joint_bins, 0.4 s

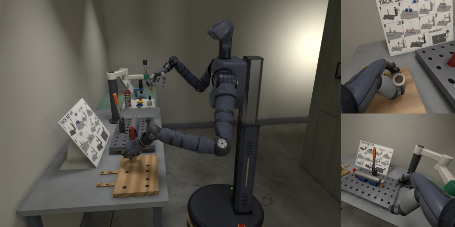R joints 22 49 8 123 75 -84 30, 479 -264 1086, 5 48 -87, 98 15 14, 62, tips 15 8 124, 24 85 125, 6 85 125, -10 40 66, -21 39 60. L joints 5 43 -1 101 52 -56 30, 546 342 858, 14 -45 -88, -97 -23 -3, 33, tips 15 -23 124, 23 -70 125, 6 -71 125, -10 -40 59, -21 -40 54. Torso joints 708. Base. Camera 247 1463 1495, 8 -94 -34, -100 -7 -3

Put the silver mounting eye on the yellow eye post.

128 128 128 128 128 128 128 165 128 128 128 128 128 128 128 128 128 128 128 128 128 128 128 142 135 127 159 128 97 152 48 128 128 128 128 128 128 128 128 128 128 127 127 127 126 126 128 128 128 128
